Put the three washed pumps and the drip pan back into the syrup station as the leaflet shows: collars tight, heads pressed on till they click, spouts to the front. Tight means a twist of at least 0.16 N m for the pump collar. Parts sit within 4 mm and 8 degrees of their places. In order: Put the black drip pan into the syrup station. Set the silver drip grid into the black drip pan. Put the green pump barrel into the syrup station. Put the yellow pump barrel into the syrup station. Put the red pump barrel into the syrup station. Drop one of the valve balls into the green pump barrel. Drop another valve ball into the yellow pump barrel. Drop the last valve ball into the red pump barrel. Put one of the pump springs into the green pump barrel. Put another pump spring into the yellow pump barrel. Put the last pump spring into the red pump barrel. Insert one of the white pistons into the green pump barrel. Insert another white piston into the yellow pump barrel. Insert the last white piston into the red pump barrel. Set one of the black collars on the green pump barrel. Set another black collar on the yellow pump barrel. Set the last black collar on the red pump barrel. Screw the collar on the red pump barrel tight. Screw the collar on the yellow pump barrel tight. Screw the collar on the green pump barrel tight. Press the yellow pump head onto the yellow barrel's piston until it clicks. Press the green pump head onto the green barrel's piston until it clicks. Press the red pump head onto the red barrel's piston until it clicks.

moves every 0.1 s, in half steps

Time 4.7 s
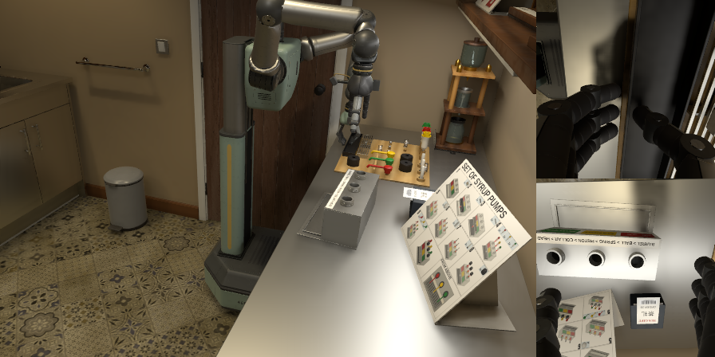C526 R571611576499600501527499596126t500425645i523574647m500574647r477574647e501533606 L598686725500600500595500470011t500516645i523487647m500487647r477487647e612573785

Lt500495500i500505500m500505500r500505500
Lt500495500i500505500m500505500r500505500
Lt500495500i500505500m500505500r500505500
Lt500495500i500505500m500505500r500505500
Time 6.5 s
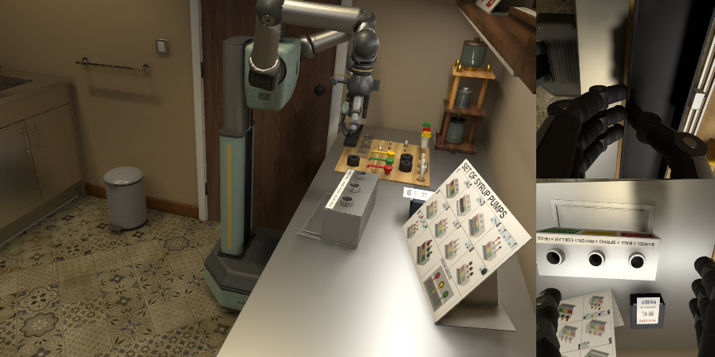C526 R571611576499600501527499596126t500425645i523574647m500574647r477574647e501533606 L598672724500600500595500470000t500509644i523493646m500493646r477493646e608564788

L498474502
hold
hold
hold
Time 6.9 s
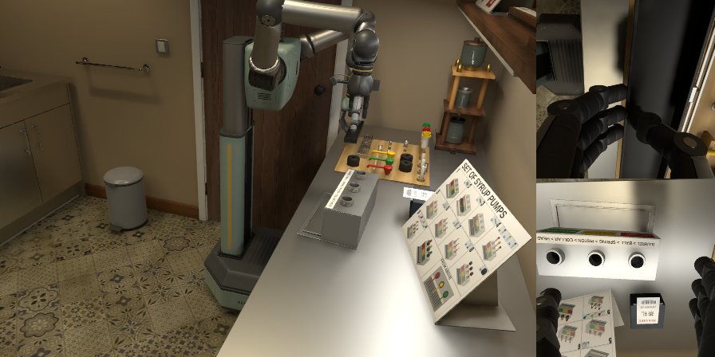C526 R571611576499600501527499596126t500425645i523574647m500574647r477574647e501533606 L598669724500600500595500470000t500509644i523493646m500493646r477493646e607562789

hold
hold
R496494503 L498494502
R498484502e506488501 L498484502e500486498
R498470502e506472499 L498472502e500470498
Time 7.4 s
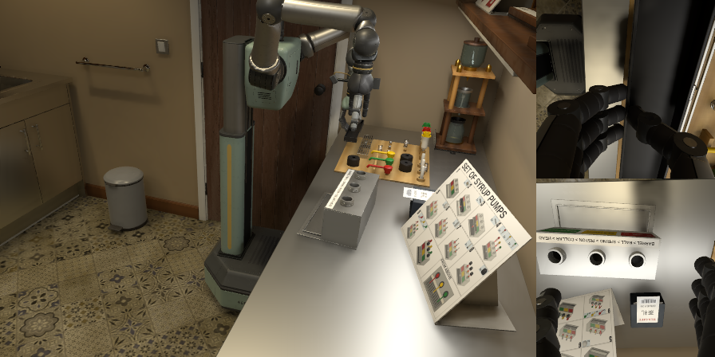C526 R571609576499600501527499596126t500425645i523574647m500574647r477574647e501532606 L598667724500600500595500470000t500509644i523493646m500493646r477493646e607561789

R499458504e506460499 L499458504e500460498
R497448504e506454503 L499448504e498454502
R497444504e507452505 L498446502e498452502
R499450504e506456503 L498450502e500456500
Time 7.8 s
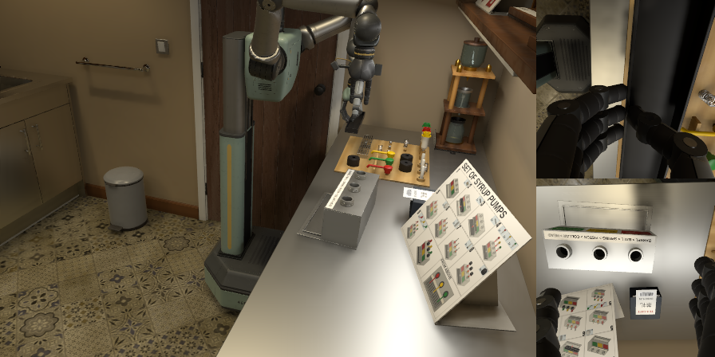C526 R571598576499600501527499596126t500425645i523574647m500574647r477574647e501522607 L598656725500600500595500470000t500509644i523493646m500493646r477493646e607551790

R498454502e506458501 L498454502e500458498
R498458502e506460499 L500460502e502462498
R498458502e506460499 L498458502e502460498
R499456504e506458499 L498456502e500460498
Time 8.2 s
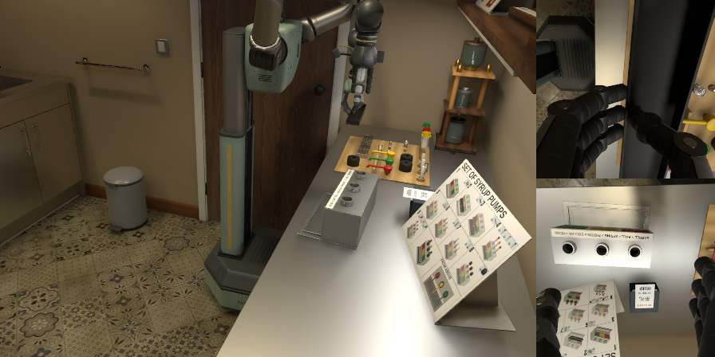C526 R571589576499600501527499596126t500425645i523574647m500574647r477574647e501513607 L598647724500600500595500470000t500509644i523493646m500493646r477493646e607542790

R497458504e504460499 L498458502e502460498
R497458504e504460499 L499460504e502462498
R498460502e506460497 L499462504e502462498
R498470502e505464493 L498470502e503466496
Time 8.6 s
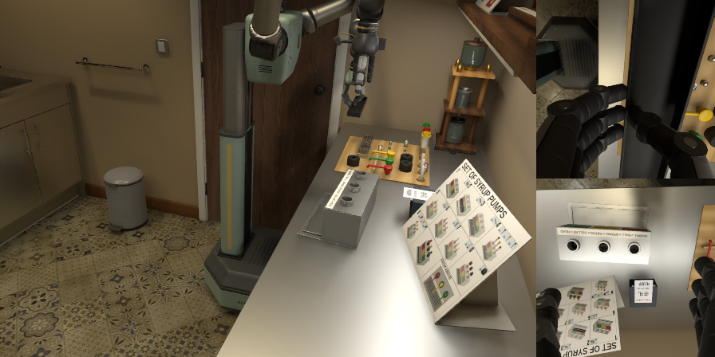C526 R571581576499600501527499596126t500425645i523574647m500574647r477574647e501504606 L598638725500600500595500470000t500509644i523493646m500493646r477493646e607533790

R498486502 L498486502
R498494502
hold
L498494502
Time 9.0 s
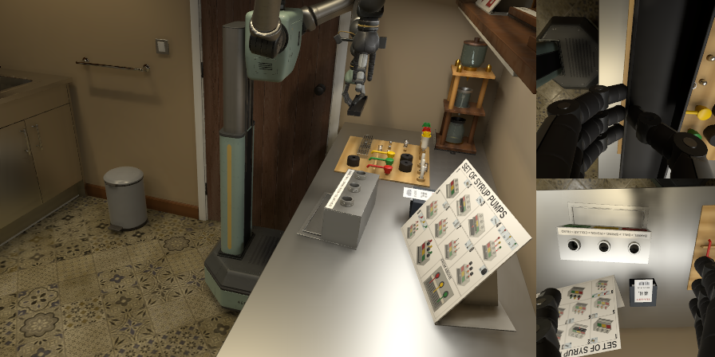C526 R571580576499600501527499596126t500425645i523574647m500574647r477574647e501501606 L598638724500600500595500470000t500509644i523493646m500493646r477493646e607530789

hold
hold
L498498502 B500497499
B501491496
